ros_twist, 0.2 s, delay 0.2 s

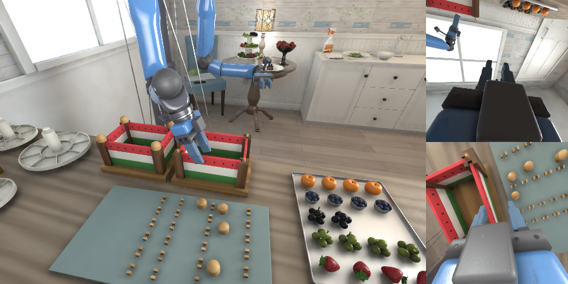R 471 -423 160, 38 9 -92, 22 -98 -1, 48. L 452 130 202, 54 -84 0, 84 54 0, 24. Base. Camera 768 -806 539, -46 68 -57, 83 55 -1

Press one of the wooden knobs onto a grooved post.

right_twist: {linear: {x: 0.044, y: -0.083, z: -0.122}, angular: {x: -0.02, y: -0.02, z: -0.05}}
right_gripper: {position: 0.048}
left_twist: {linear: {x: 0.000, y: 0.000, z: 0.000}, angular: {x: 0.00, y: 0.00, z: 0.00}}
left_gripper: {position: 0.024}
cmd_vel: {linear: {x: 0.000, y: 0.000}, angular: {z: 0.00}}
